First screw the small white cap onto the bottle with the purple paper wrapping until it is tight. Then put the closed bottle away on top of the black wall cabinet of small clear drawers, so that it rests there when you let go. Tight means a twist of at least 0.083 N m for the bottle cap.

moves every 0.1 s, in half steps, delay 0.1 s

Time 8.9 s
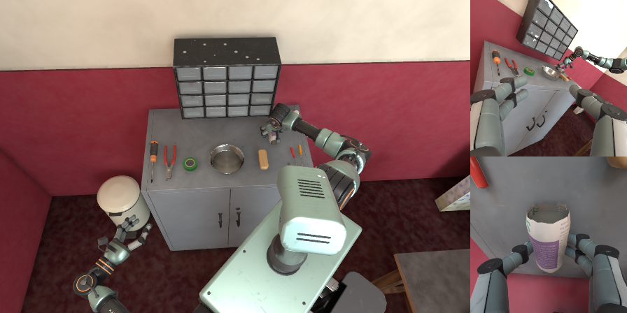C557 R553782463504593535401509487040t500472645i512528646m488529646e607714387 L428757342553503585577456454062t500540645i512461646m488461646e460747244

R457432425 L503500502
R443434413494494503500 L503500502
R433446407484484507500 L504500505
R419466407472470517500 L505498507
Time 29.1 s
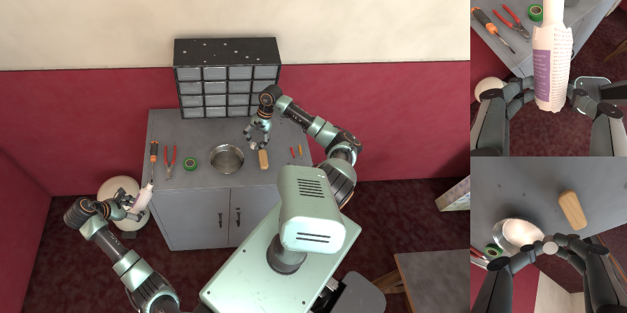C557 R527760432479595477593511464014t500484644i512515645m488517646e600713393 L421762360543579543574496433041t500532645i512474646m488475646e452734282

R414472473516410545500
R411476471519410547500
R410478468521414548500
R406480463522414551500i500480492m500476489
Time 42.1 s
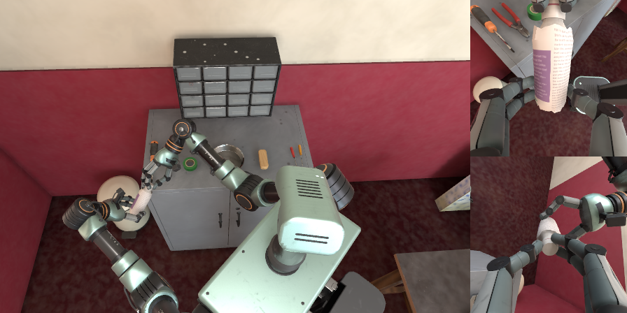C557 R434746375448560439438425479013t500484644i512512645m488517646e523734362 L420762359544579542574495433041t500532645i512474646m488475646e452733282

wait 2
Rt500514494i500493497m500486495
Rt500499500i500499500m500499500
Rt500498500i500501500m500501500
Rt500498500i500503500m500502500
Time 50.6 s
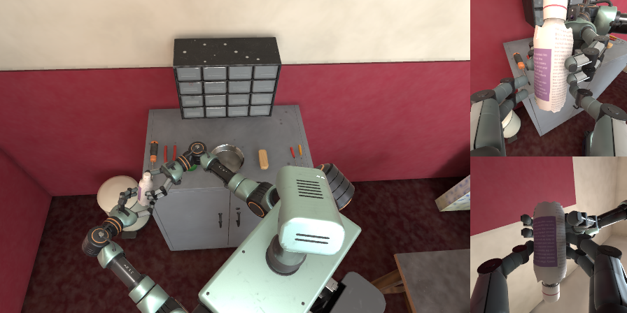C557 R429749372425501434565484425040t500473644i512530646m488528646e534741359 L426757367537544582590504458062t500540646i512462646m488461646e464745267

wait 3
L501496494
L496492486
L491486475
L486478460
R503494504 L483472445
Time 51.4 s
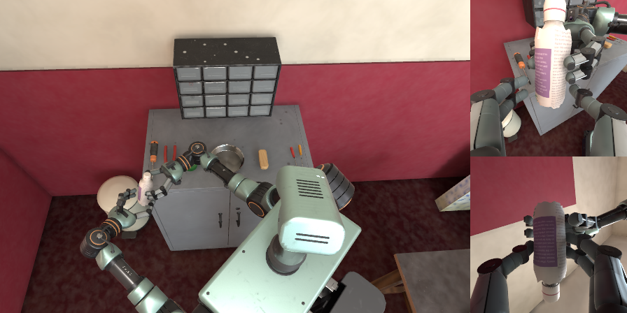C557 R429749372425501434565484425040t500473644i512530646m488528646e534741359 L425755365536544582591504458062t500540646i512462646m488461646e463745265

R504488514504502497500 L482466430
R507478532507504495500 L483464420
R510466552509506491500 L488462415
R514454570513508489500 L495468424
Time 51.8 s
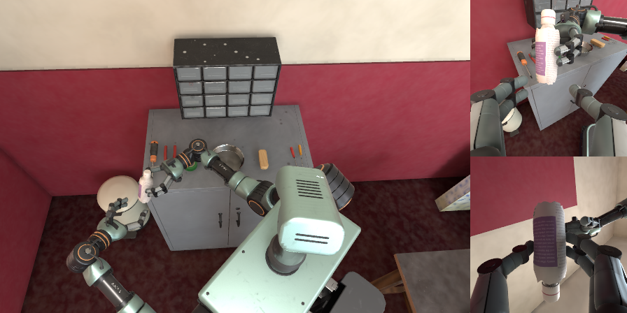C557 R430747375424504435563485424040t500473644i512530646m488528646e534741361 L421749352536544582591504458062t500540646i512462646m488461646e457746253

R519440584516510488500 L498472437
R524428596518512487500 L501478450
R527420600519516486500 L501484466
R530410602519518486500 L503490479
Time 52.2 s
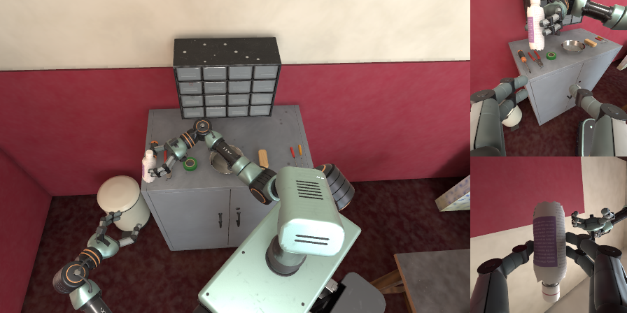C557 R433736392421517442557488419040t500473644i512530646m488528646e537737371 L420744338536544582591504458062t500540646i512462646m488461646e452743237

R534408595517520486500
R538404592518522489500
R541400587518526489500
R545400580515526490500
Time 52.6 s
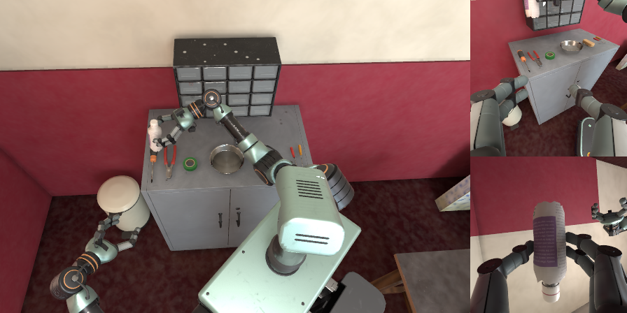C557 R439718413416532457544495410040t500473644i512530646m488528646e540728385 L420743336536544582591504458062t500540646i512462646m488461646e451742233

R548398575514528492500
R553396573515530494500
R555398570514532496500 L501498498
R560398565511534497500
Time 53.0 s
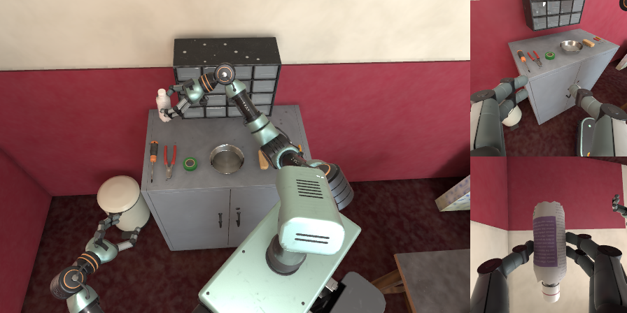C557 R447700428412540475528501404040t500473644i512530646m488528646e546719396 L420743336536544582590504458062t500540646i512462646m488461646e451742233

R565398564508536498500t500530488i500474492
R570404564507538499500
R575410567504542500500
R583422574502546501500
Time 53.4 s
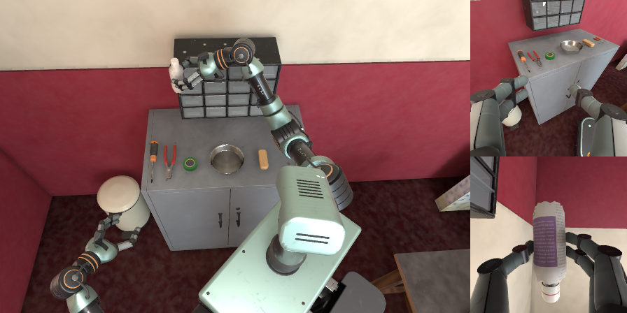C557 R461678444410543503501508400040t500473645i512530646m488528646e555709404 L420743336536544582590504458062t500540646i512462646m488461646e451742233

R589438579499550502500
R589458582496552503500
R593474588493554505500
R588492588493550505500
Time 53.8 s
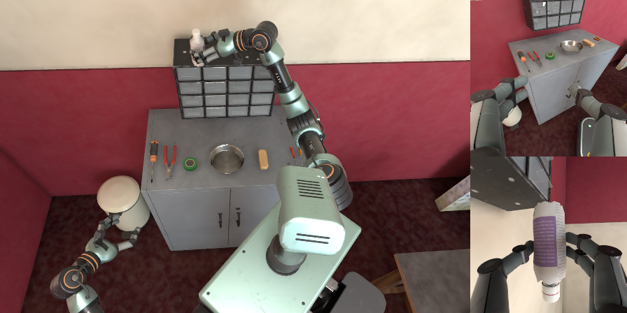C557 R476666459415543529471508405040t500473645i512530646m488528646e567701409 L420743336536544582590504458062t500540646i512462646m488461646e451742233

R585504586493548505500
R560518577494540503500
R520532562496524503500
R490540543499512502500
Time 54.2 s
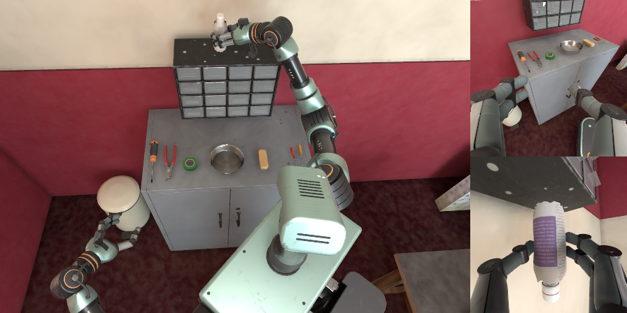C557 R496665480429543557438501422040t500473645i512530646m488528646e577697409 L420743336536544582590504458062t500540646i512462646m488461646e451742234

R480534528
R484520512
hold
hold
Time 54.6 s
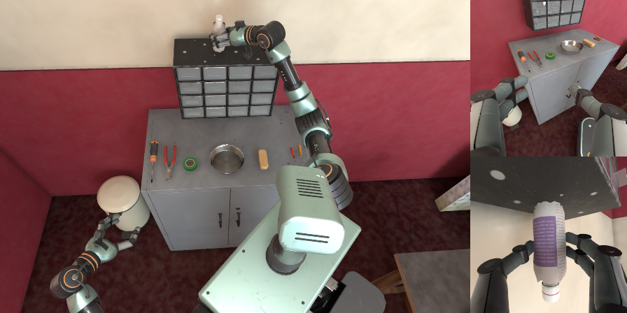C557 R493673488432543560434500425040t500473645i512530646m488528646e572701409 L420743336536544582590504458062t500540646i512462646m488461646e451742234

hold
hold
hold
hold
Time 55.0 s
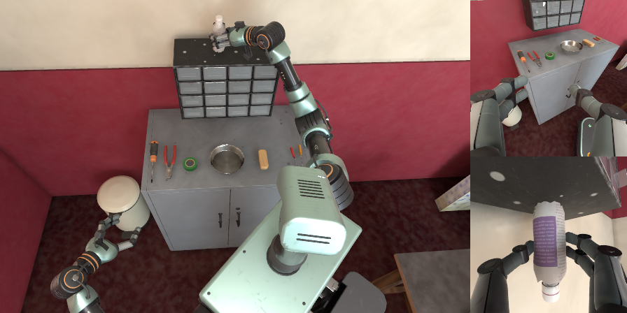C557 R493673487432542560434500425040t500473645i512530646m488528646e572701409 L420743336536544582590504458062t500540646i512462646m488461646e451742233

R498498495
hold
R500496496
hold
